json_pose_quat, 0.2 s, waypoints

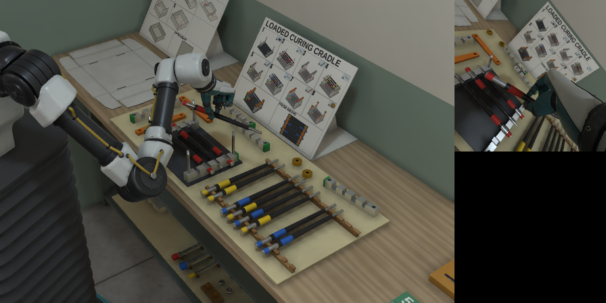R 472 -368 172, 1 1 -100, 99 -10 1, 3, tips 15 35 124, 16 59 125, 7 45 62, -10 42 56, -22 42 51. Base. Camera -809 -1145 1138, 70 40 -59, 50 -87 0
{"arm": {"position": [0.472, -0.368, 0.172], "rotation": [0.000, 0.742, 0.670, 0.005], "gripper": 0.003, "thumb": [0.015, 0.035, 0.124], "index": [0.016, 0.059, 0.125], "middle": [0.007, 0.045, 0.062], "ring": [-0.010, 0.042, 0.056], "little": [-0.022, 0.042, 0.051]}, "base": [0.000, 0.000, 0.000]}

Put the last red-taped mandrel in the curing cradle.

{"arm": {"position": [0.418, -0.315, 0.172], "rotation": [0.001, 0.827, 0.563, 0.001], "gripper": 0.000, "thumb": [0.016, 0.047, 0.121], "index": [0.018, 0.049, 0.121], "middle": [0.006, 0.045, 0.062], "ring": [-0.010, 0.042, 0.057], "little": [-0.021, 0.041, 0.052]}, "base": [0.000, 0.000, 0.001]}
